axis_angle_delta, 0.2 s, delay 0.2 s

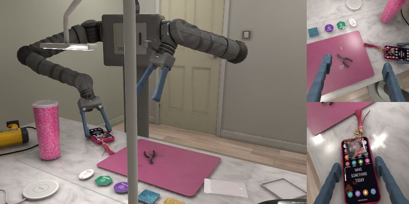R 453 -48 27, 43 44 -79, 71 -70 0, 85. L 556 195 230, 34 -35 -87, -72 -70 -1, 124. Camera 1478 416 446, -95 -20 -25, -21 98 0

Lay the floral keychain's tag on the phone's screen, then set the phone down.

right position: 0.0 0.0 0.3; gripper: 10.0
left position: 0.0 0.0 0.0
